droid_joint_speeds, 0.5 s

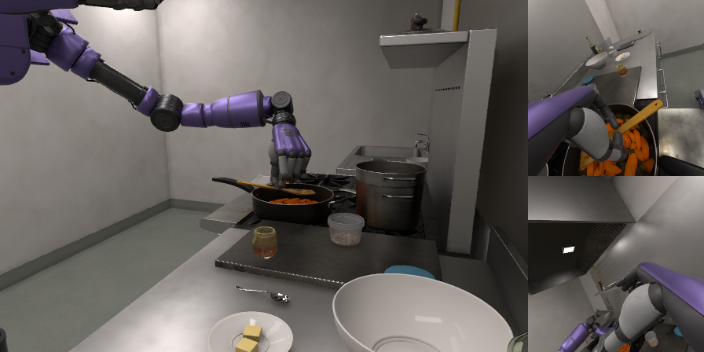R joints 32 23 -15 114 89 -51 29, 682 -42 1520, -20 96 -21, 87 27 42, 168, tips 26 -19 216, 37 182 218, 7 183 219, -22 184 213, -49 181 180. L joints 40 36 -7 56 69 -89 -64, 802 617 1017, -12 -8 -99, -59 81 0, 1, tips 29 -62 196, 31 -99 198, 12 -79 109, -18 -75 97, -39 -73 88. Torso joints 738. Camera 1209 -589 1348, -35 91 -22, 94 35 -1

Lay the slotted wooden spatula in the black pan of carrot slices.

[0.00, 0.00, 0.00, 0.00, 0.00, 0.00, 0.00, 0.00, 0.000, 0.000, 0.000, 0.000, 0.000, 0.000, 0.000, 0.000, 0.000, 0.000, 0.000, 0.000, 0.000, 0.000, 0.000, -0.01, -0.03, -0.01, -0.09, -0.01, 0.06, -0.08, 1.00, 0.000, 0.000, 0.000, 0.000, 0.002, 0.001, 0.000, 0.000, 0.002, 0.000, 0.000, 0.000, 0.000, 0.000, 0.000, 0.000]
